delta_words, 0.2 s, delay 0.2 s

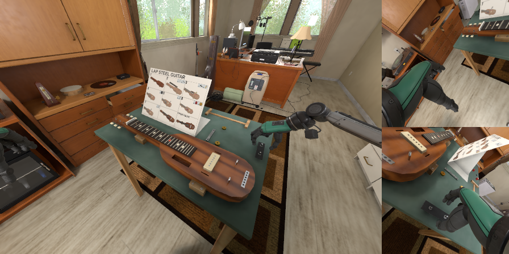R 324 417 399, 0 100 1, -86 0 50, 54, tips 15 12 125, 23 82 126, 6 81 125, -10 40 66, -21 39 59. L -452 280 209, 1 100 1, 47 0 -88, 96, tips 15 12 123, 21 -106 124, 4 -106 125, -13 -107 122, -28 -104 102. Base. Head 0 30. Camera 1288, 0 62 78, 100 0 0

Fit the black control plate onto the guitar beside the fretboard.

R down 10 near 1 tipaway 0 open 1t500500500i500500500m500500500r500500500l500500499 L tipaway 0t500500500m500500500r500500500 B500500500
